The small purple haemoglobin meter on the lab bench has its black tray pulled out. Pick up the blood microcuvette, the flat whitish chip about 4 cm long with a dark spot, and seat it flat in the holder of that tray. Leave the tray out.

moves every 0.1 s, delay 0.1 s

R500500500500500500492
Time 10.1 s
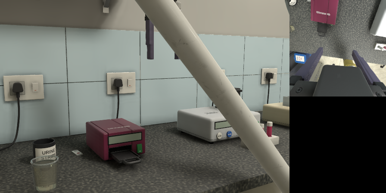C508 R513499438500600500584500554080e573451399

R494504500
R484509501501500501489
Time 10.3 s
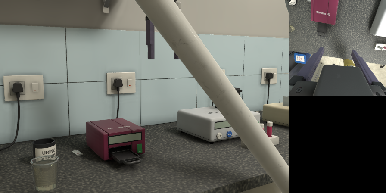C508 R512499438500600500584500554072e573451400

R472516502502499502500
R462521503503499502492
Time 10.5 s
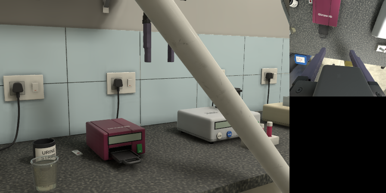C508 R506503439499600501584500555065e569452401

R456524504503499502500
R454525503503499502492
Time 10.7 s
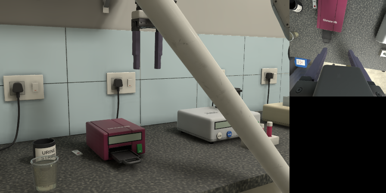C508 R497508440498600504583500555057e562455403

R453526503503499502500
R453527504503499503493
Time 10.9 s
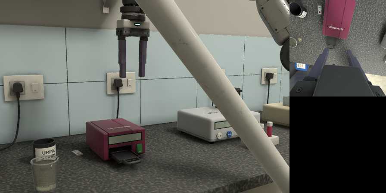C508 R486514440496600506583500556049e554459405

R453527504503499503500
R453526503503498502492
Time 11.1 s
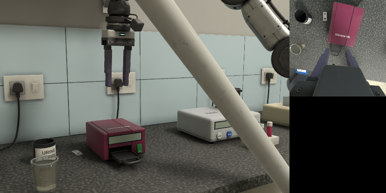C508 R476520441494600508582500557042e546464407

R455527504503499503500
R457530506503499503500
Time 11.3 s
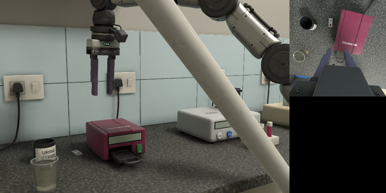C508 R465526442493599510582500558034e537471408

R462535509503499502500
R468540511503499502500
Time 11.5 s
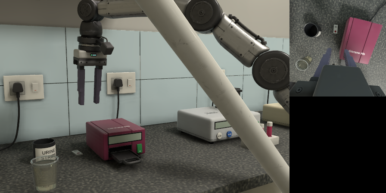C508 R457534444492599513581500558034e530478410

R476543514
R485545516
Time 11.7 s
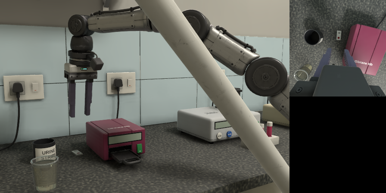C508 R451543447491599514581500559034e525485412

R491542516
R494536513
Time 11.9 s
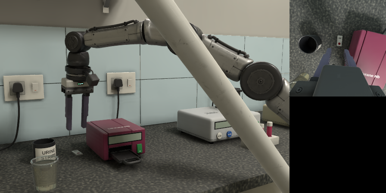C508 R449553450491599514581500559034e523490414

R496527510
R498520508
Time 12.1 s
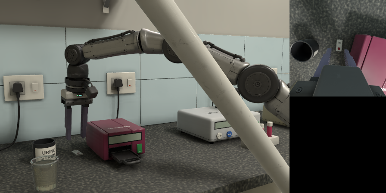C508 R448560453490599514581500559034e521493416

R499512505
hold
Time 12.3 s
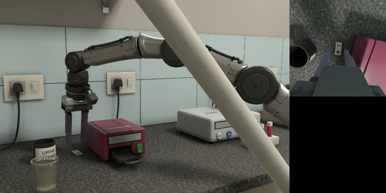C508 R448563454490599514581500559034e521494417

hold
hold
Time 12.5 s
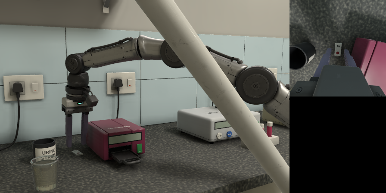C508 R448563454490599514581500559034e521494417

R500500500
R500501500
R500506501
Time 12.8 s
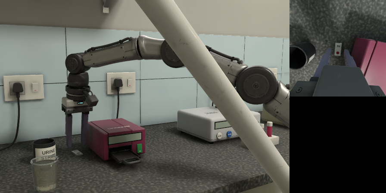C508 R448563454490599514581500559034e521494417

R500511502
R500513501
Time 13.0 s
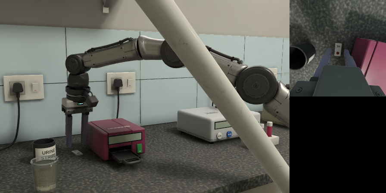C508 R448565454490599514581500559034e521495417

R500512500
R500509500
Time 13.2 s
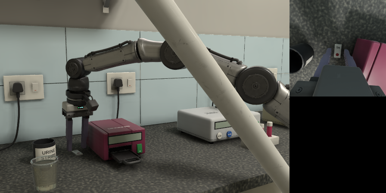C508 R448567454490599514581500559034e520496417

R500505500
R500502500
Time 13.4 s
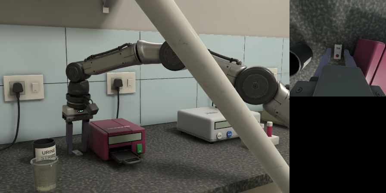C508 R448569454490599514581500559034e520496417

hold
hold
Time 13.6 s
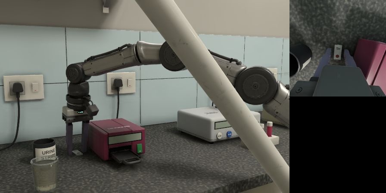C508 R448569454490599514581500559034e520496417

R500500500500500500483
hold
hold
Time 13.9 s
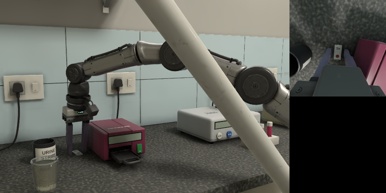C508 R448569454490599514581500559024e520496417

hold
hold
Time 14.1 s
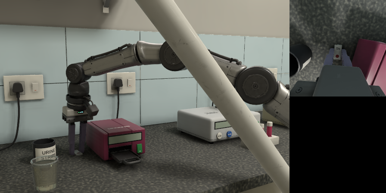C508 R448569454490599514581500559019e520496417

R500500500500500500497
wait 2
R500489499
R501477497500501500500
R505468488500503500500
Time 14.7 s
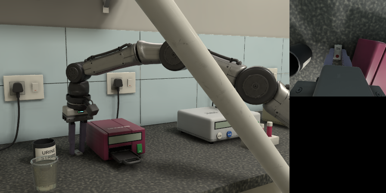C508 R448566454490598514581500558019e521494417

R511467477500503500500
R516475465500503500500
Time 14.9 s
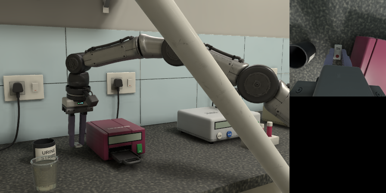C508 R449559450490599514583500556019e524488413

R519487457500503500500
R522494454500503500500
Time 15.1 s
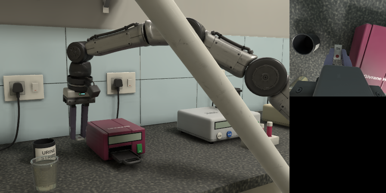C508 R453554442490598515584500555019e529480407

R525498455500503500500
R532499463500503500500
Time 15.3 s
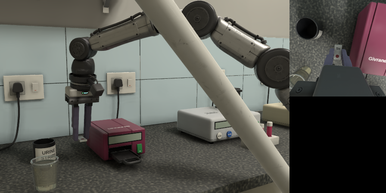C508 R458553431490598515585500553019e534473401

R540498476
R543498497499502499500
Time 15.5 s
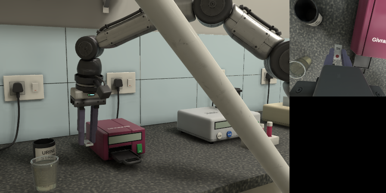C508 R466553424490598516586500551019e542467398

R542500515499503499500
R535505520499503500500
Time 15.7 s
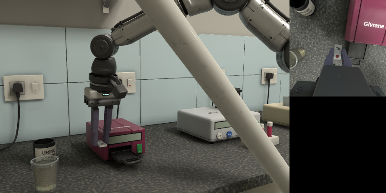C508 R476553425491598515587500549019e549463398

R527511518500502500500
R515515513
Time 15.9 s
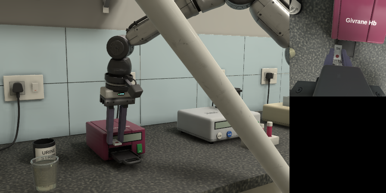C508 R483554429491598515588501548019e553462400

R506515507
R501509502
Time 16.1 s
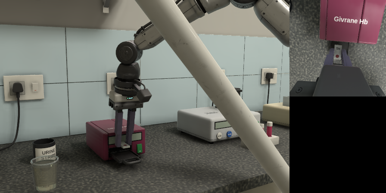C508 R486558432491598515588500547019e552463401

R500503500
hold
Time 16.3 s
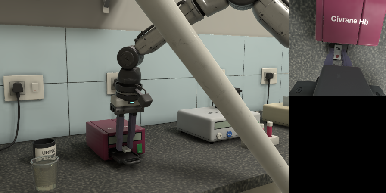C508 R486559432491598515588500547019e552463401

R500500500
hold
R500504500
R501508499
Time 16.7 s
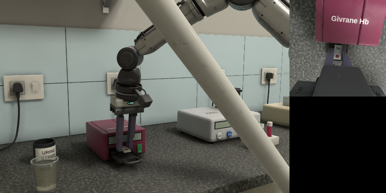C508 R486559432491598516588500547019e552463401

R501510499
R500508499
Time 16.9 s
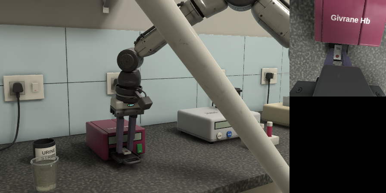C508 R486562432492598515588500547019e551464401

R500506500
R500504500
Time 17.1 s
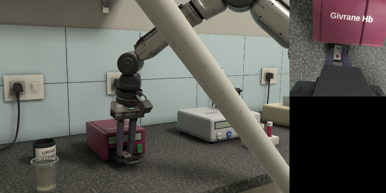C508 R486563432491598515588500547019e550464401

hold
hold
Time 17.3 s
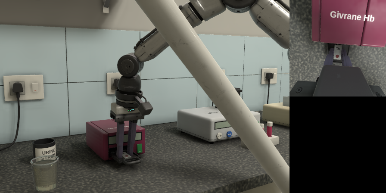C508 R486564432491598516588500547019e550464401

R500501500500500500507
hold
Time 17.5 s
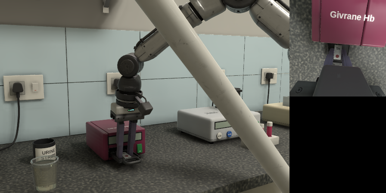C508 R486564432491598516588500547020e550464401

hold
hold
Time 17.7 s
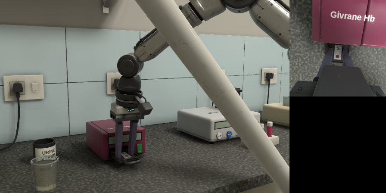C508 R486564432491598516588500547026e550464401

R501496500
R501487500
R500475499500500500512
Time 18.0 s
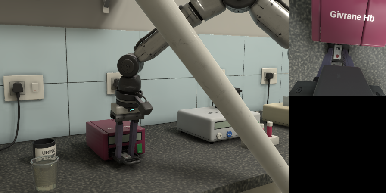C508 R487562432492598515588500547026e551463401

R501466496
R503464493500500500533
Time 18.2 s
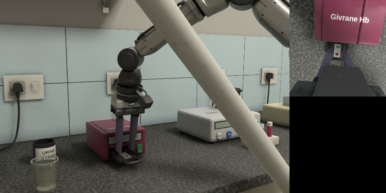C508 R487556431492598515588500547033e554461400

R505469490
R506476490500500500528
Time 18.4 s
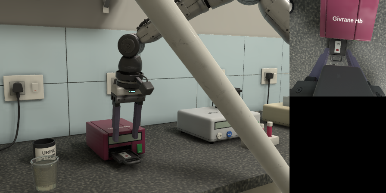C508 R487548430492598515588500547059e558459398

R505483492
R503489494
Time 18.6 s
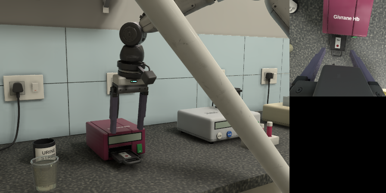C508 R489543427491598516588500547079e560457396

hold
hold
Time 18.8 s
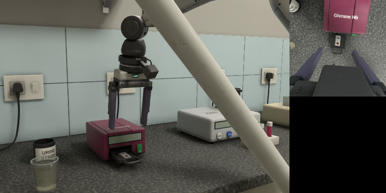C508 R489541426491598516588500547080e561457396

hold
hold
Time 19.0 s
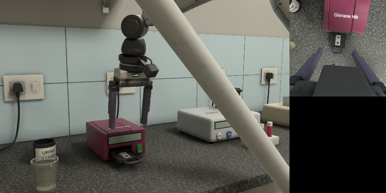C508 R489542426492598516588500547080e561457396

hold
hold
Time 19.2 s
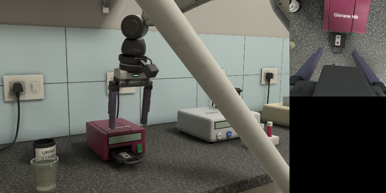C508 R489542426492598515588500547080e561457396

hold
hold
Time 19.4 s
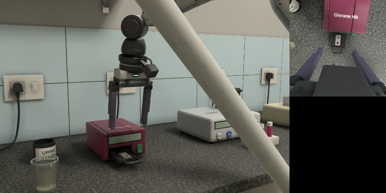C508 R489542426492598515588500547080e561457396

hold
hold
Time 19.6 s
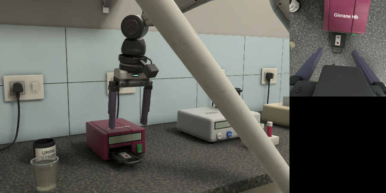C508 R489542426492598515588500547080e561457396

done
